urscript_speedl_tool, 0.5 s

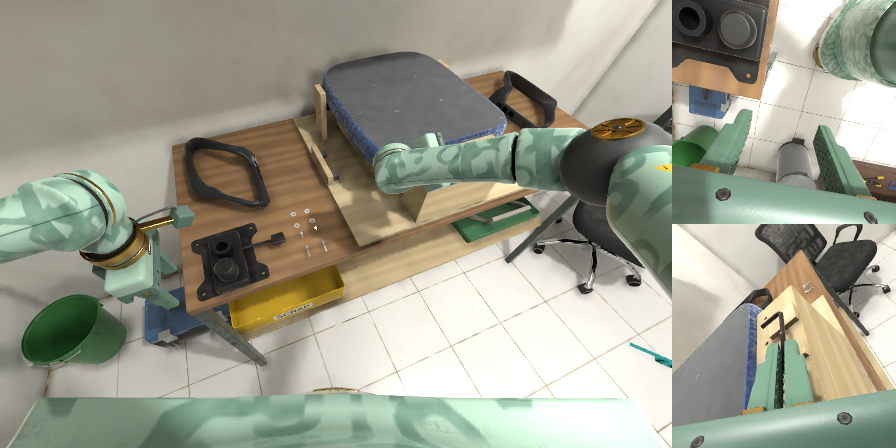R 281 424 484, 82 30 48, 29 52 -81, 4. L -287 449 193, 1 100 1, 37 1 -93, 57. Base. Head 0 54. Camera 1447, 0 81 58, 100 0 0

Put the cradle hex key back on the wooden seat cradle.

speedl(in_tool([-0.005, 0.001, 0.007, 0.00, 0.00, 0.00]), a=5) # right
rq_move(255) # right
speedl(in_tool([-0.001, 0.001, 0.001, 0.00, 0.00, 0.00]), a=5) # left
rq_move(122) # left
set_base([0.000, 0.000, 0.000])
set_head([0.00, 0.00])
